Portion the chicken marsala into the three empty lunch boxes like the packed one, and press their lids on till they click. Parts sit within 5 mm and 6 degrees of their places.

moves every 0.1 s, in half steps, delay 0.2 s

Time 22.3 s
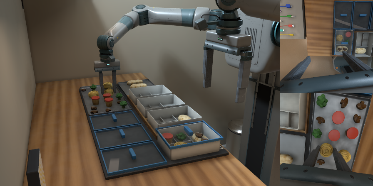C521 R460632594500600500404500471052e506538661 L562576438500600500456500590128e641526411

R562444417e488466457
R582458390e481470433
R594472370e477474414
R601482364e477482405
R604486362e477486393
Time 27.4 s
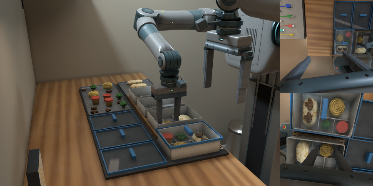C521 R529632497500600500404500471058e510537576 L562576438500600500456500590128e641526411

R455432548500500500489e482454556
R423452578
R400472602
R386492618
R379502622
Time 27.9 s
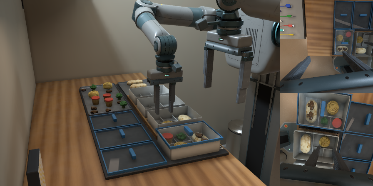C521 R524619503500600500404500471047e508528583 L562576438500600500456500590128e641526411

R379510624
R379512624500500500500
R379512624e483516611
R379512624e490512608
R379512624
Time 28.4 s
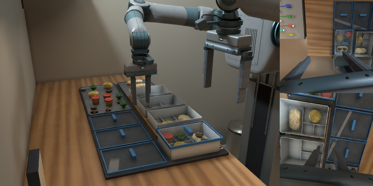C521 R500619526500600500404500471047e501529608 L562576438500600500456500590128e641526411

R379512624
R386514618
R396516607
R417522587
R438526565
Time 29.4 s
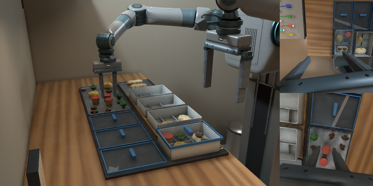C521 R464626562500600500404500471047e500536636 L562576438500600500456500590128e641526411

hold
hold
R504498499
hold
hold
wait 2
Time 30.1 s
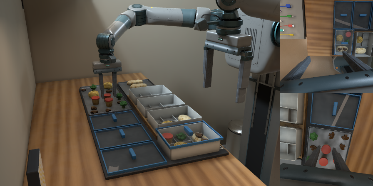C521 R464626562500600500404500471047e500536636 L562576438500600500456500590128e641526411

R502508500
R502518500
R502526500
R502528500e497512485
R502520502
R502512502
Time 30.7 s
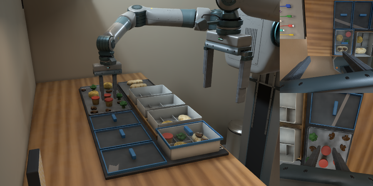C521 R464629561500600500404500471047e500538636 L562576438500600500456500590128e641526411

hold
R502500500500500500497
R502498500500500500496
hold
R502498502500500500497
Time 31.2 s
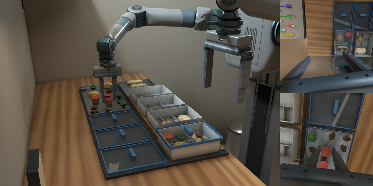C521 R464631561500600500404500471043e500538635 L562576438500600500456500590128e641526411

hold
hold
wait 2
R502478502500500500497
R504458499500498500496
R522440482500492502509
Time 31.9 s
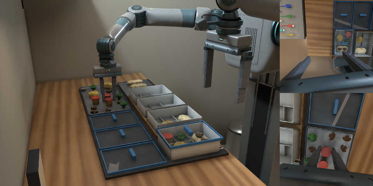C521 R464631561500600500404500471041e500538635 L562576438500600500456500590128e641526411

R545432460500484500509
R577438434500472500500
R600448410500462500500
R617462395500456500500e499476424
R625472389500454500500e502476413
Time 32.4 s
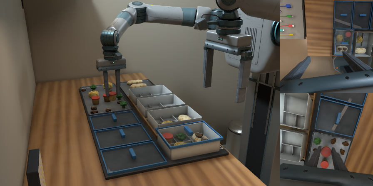C521 R471620555500600500408500462041e500533633 L562576438500600500456500590128e641526411

R627476387500454500500
R627478387500452498500
R627480387500452498500
R627482389498452498500
R622486394498454500500
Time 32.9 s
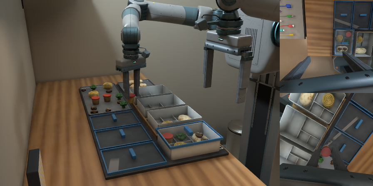C521 R495615532499600500424500435041e500528617 L562576438500600500456500590128e641526411

R611490404498454500500e522498394
R589502422500460500500e520504410
R567510442500468500500e518506430
R542512466498480500500
hold
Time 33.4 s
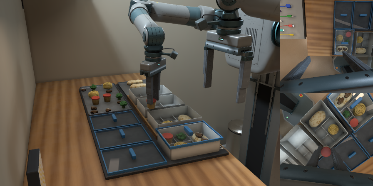C521 R516614513500600500448500415041e504527596 L562576438500600500456500590128e641526411

hold
hold
hold
hold
R502522500
R502546500
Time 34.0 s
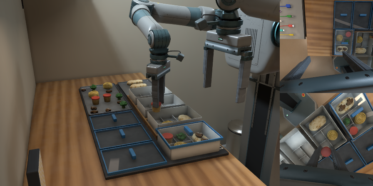C521 R520615509500600499453499412041e505528591 L562576438500600500456500590128e641526411

R502566502
R502568502500500500500
R501560504
R499544504
R499528506
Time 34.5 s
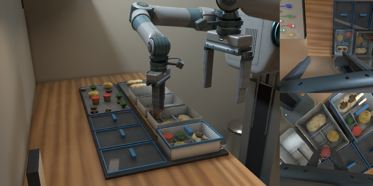C521 R520624509500600500453500412041e505533590 L562576438500600500456500590128e641526411

R499514504500500500510
R499506504500500500504
hold
R502500502500500500497
hold
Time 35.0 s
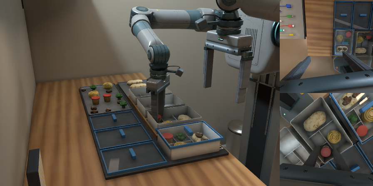C521 R520630509500600500453500412051e505537589 L562576438500600500456500590128e641526411

R502498502500500500497
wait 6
R499498504
hold
hold
R501486504
R501474504
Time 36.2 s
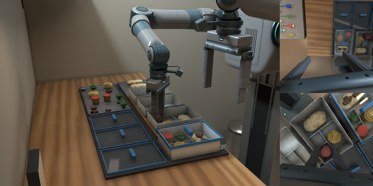C521 R520630509500600500453500412045e505537589 L562576438500600500456500590128e641526411

R502458502
R499450506
R483444525500508500500
R463446550500518500497
R436462581500530500500e481476582
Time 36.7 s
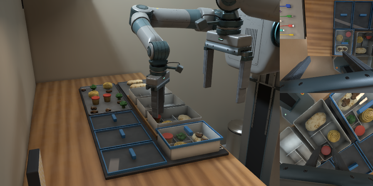C521 R520625510500600500453500412045e505534590 L562576438500600500456500590128e641526411

R417480607500540500500e478484606
R403498623500546500500e479494620
R400510629500550500500e483506621
R398514628500550500500e489508622
R400518629500550500500
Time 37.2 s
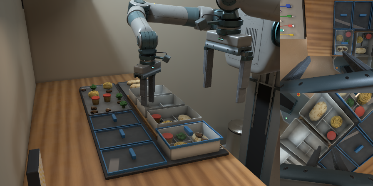C521 R508619524500600500437500422042e501529607 L562576438500600500456500590128e641526411

R406520622500550500500
R414522611500550500500
R431526590500544500500
R448528567502534500500
R469522541502522502500
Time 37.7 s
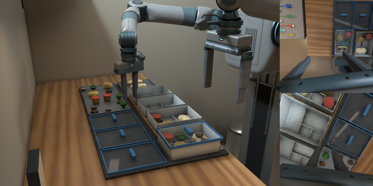C521 R488622548500600499414500448042e500532630 L562576438500600500456500590128e641526411

R485512522
hold
hold
R502498502500500500500
hold
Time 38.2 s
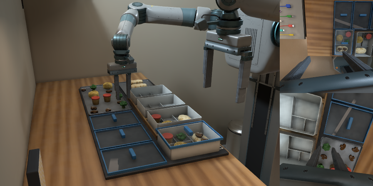C521 R481626557500600500407500463042e500534637 L562576438500600500456500590128e641526411

R502502502
R502516500
R502530500
R502538500
R500536502
R502524502
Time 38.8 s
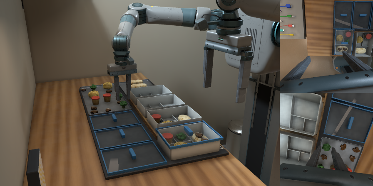C521 R481628557500600500407500463042e500535636 L562576438500600500456500590128e641526411

R502512502
hold
R502500502500500500497
R502498502500500500496
hold
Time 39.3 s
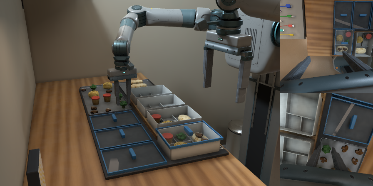C521 R481633557500600500407500463042e500538636 L562576438500600500456500590128e641526411

R502498500500500500497
hold
hold
hold
hold
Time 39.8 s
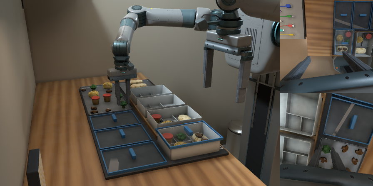C521 R481633557500600500407500463036e500538635 L562576438500600500456500590128e641526411

R502484502e500490498
R502468500e502478500
R512442492
R529426479
R556422456
R581428435
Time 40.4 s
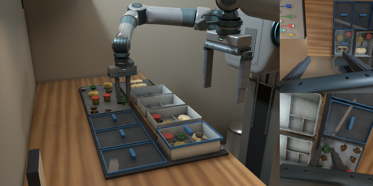C521 R482628556500600500407500463035e500535636 L562576438500600500456500590128e641526411

R603446417
R613462409e502468413
R618476404
R620482404
R622486404
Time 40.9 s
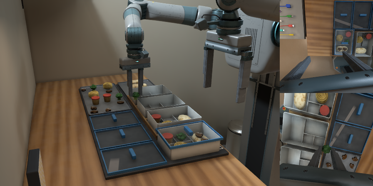C521 R499617542500600500407500463035e500528626 L562576438500600500456500590128e641526411

R620488404
R613492409
R602500419e521496396
R583510435
R563518454
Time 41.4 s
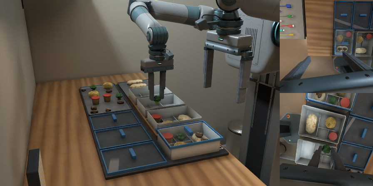C521 R521614523500600501407500463035e502524604 L562576438500600500456500590128e641526411

R538516473
hold
R507502497498500500500
hold
hold
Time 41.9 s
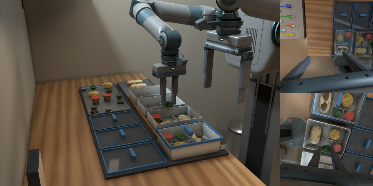C521 R531617515500600501407500463035e505525592 L562576438500600500456500590128e641526411

hold
R501522504
R499546504
R501566506
R499570504
R501560504
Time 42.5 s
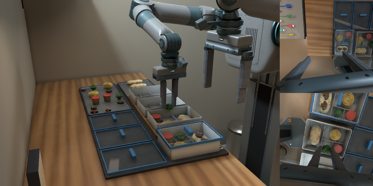C521 R531621515500600500407500463035e505527592 L562576438500600500456500590128e641526411

R502546502
R502528502
R502514502500500500507
hold
hold
